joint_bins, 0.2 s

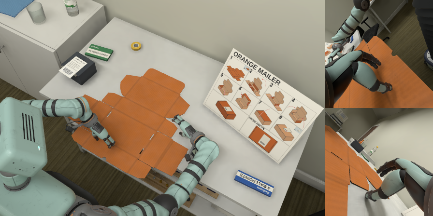R joints 47 26 4 55 122 -84 -60, 639 -192 785, 27 59 -76, 32 70 65, 54, tips 13 6 105, 18 72 105, 3 72 105. L joints 49 41 -46 113 93 -81 0, 413 39 776, -1 0 -100, -3 100 0, 54, tips 13 -6 105, 18 -72 106, 4 -73 105. Torso joints 177. Base. Camera 8 -496 1989, 47 29 -84, 52 -85 0

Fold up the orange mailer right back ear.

129 126 130 125 130 127 124 172 128 128 128 128 128 128 128 128 128 123 124 126 124 119 132 123 172 128 128 128 128 128 128 128 128 128 128 128 128 128
